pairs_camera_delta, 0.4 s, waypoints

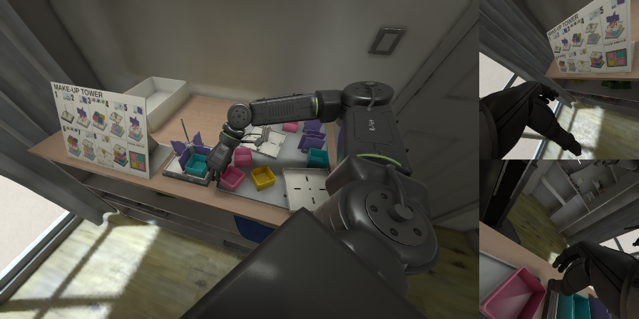R -64 50 527, -14 59 80, -54 63 -56, 20, tips 13 23 104, 20 55 106, 5 55 105, -8 34 55, -18 33 49. L -485 96 286, 0 66 75, 61 59 -52, 81, tips 13 10 103, 18 -89 104, 3 -90 105, -11 -90 102, -24 -88 86. Base. Head -38 49. Camera 527, 0 -66 -75

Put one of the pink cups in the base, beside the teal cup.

R: position x=+28 y=+18 z=+7 rotation rx=-1.5 ry=+4.3 rz=+0.1 grip=+1 index index_x=+0 index_y=+0 index_z=+0 middle middle_x=+0 middle_y=+1 middle_z=+0 ring ring_x=+0 ring_y=+0 ring_z=+0 little little_x=+1 little_y=+0 little_z=+1 | L: position x=+0 y=+0 z=+0 rotation rx=+0.0 ry=-0.1 rz=+0.1 | base forward=+0 left=+0 turn_left=+0.0 | head pan=+0.1 tilt=+0.0
